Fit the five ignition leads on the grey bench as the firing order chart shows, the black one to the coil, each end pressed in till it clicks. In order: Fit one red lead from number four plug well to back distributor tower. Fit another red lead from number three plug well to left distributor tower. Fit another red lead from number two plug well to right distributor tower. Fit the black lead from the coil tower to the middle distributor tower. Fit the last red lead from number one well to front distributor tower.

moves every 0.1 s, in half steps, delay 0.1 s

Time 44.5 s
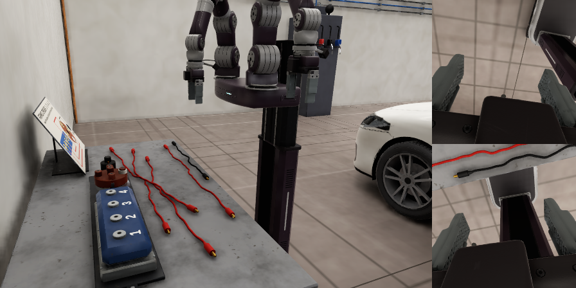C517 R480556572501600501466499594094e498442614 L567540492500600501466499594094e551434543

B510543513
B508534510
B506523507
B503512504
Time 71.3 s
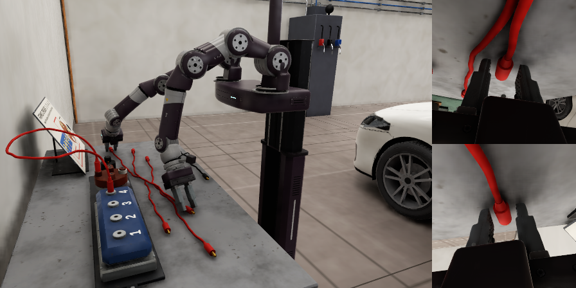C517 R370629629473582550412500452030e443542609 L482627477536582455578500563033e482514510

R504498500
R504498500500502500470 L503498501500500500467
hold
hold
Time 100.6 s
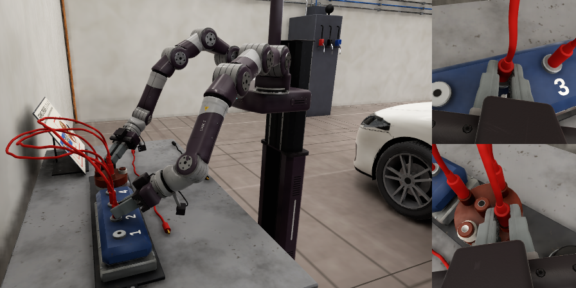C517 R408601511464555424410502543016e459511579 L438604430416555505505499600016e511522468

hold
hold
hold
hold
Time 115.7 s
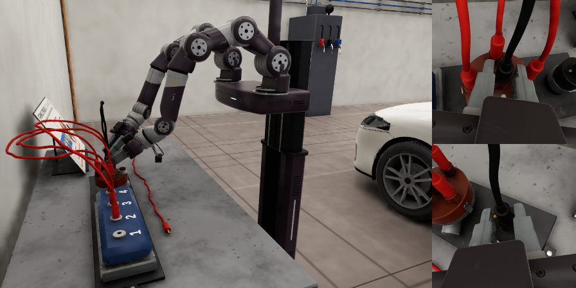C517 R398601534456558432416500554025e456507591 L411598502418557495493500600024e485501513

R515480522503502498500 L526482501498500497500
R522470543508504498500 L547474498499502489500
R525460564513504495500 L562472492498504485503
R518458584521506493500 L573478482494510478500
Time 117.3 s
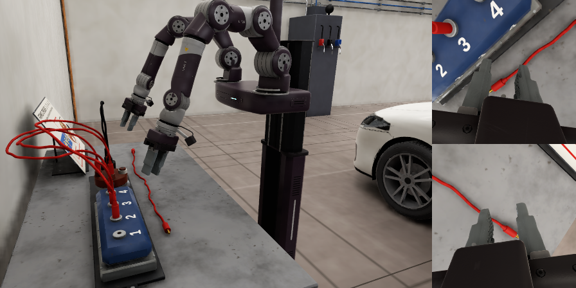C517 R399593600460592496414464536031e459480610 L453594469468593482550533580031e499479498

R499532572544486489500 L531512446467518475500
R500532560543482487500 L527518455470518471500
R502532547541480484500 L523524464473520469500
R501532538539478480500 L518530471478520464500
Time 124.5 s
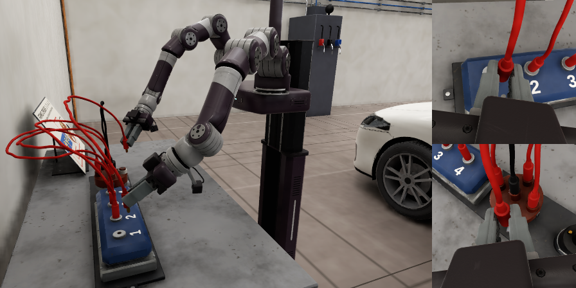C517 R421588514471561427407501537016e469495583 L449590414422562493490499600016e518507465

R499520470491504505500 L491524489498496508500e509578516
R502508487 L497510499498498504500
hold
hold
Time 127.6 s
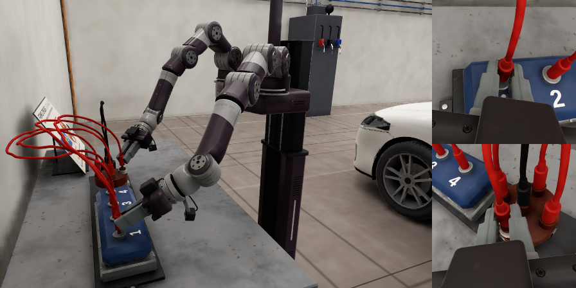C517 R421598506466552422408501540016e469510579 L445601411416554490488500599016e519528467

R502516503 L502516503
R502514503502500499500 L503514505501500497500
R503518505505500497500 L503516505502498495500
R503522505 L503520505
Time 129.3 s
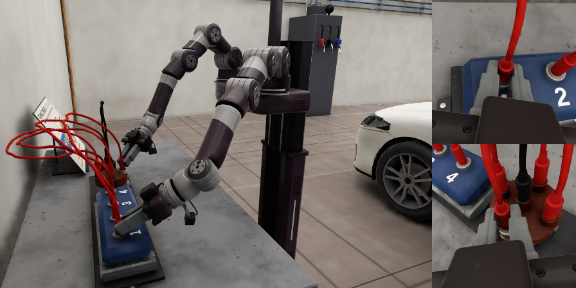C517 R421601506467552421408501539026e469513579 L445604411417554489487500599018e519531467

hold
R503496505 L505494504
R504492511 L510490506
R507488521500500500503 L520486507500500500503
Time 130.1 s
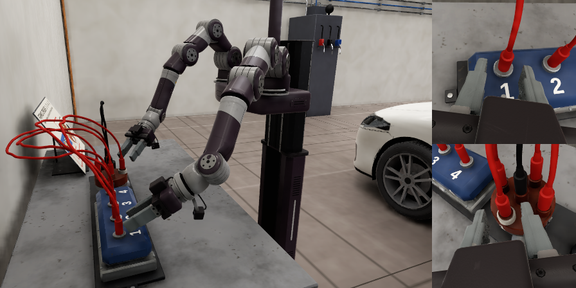C517 R423596512467552421408501539042e470506583 L452599411417554489487501599042e522522466

R540434558 L571430515
R538438550498498501507 L563434517501502497506
R527454535 L545452514501502497500
R514470520499500498500 L525468507
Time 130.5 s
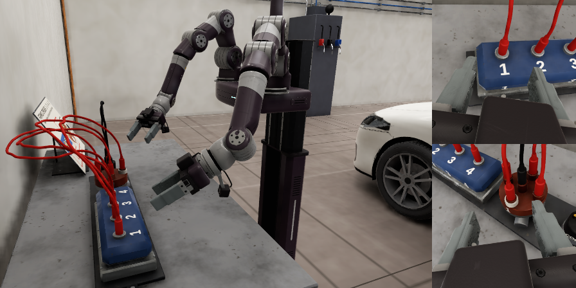C517 R432582525466552421408500539066e479493594 L467585414417554488487501599065e531506469

R505486509 L511484503
R502496503
hold
hold
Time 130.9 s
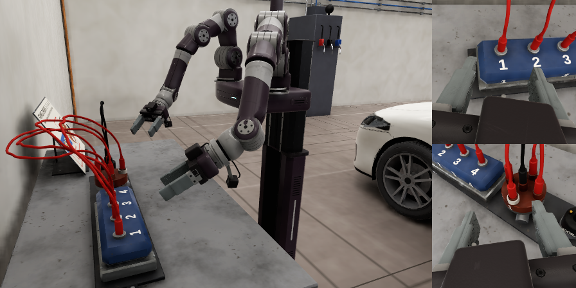C517 R433578527467552421408501540066e481489596 L470581415417555489487501599065e533501470

hold
hold
hold
L500498504
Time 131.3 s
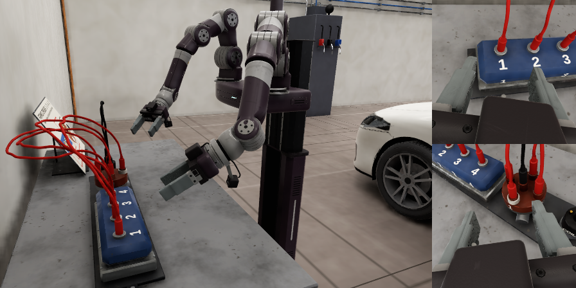C517 R433578527467552421408501539066e481489596 L471581415417554489487501599065e533501470

hold
hold
hold
hold
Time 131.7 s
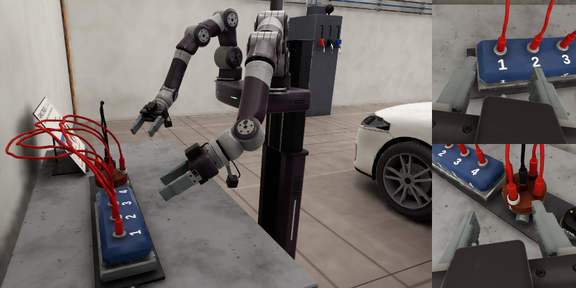C517 R433578527467552421408501539066e481489596 L470581415417555489487501599065e533501470

hold
hold
hold
hold
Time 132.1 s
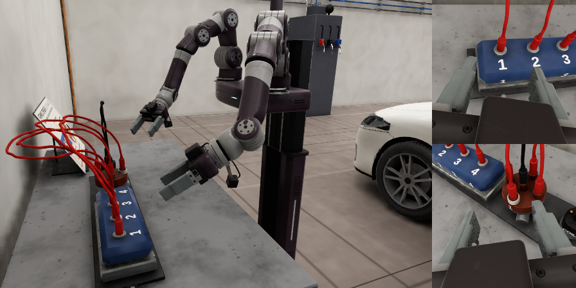C517 R433578527467552421408501539066e481489596 L470581415417555489487501599065e533501470

L502496503
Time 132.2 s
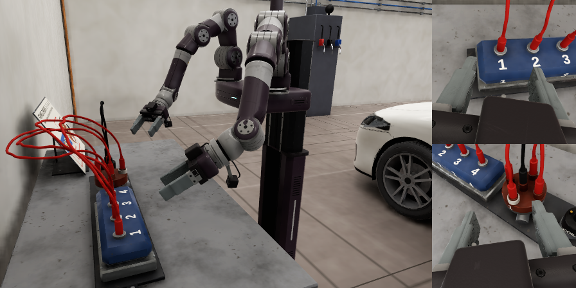C517 R433578527467552421408501539066e481489596 L470581415417555489487501599065e533501470

done
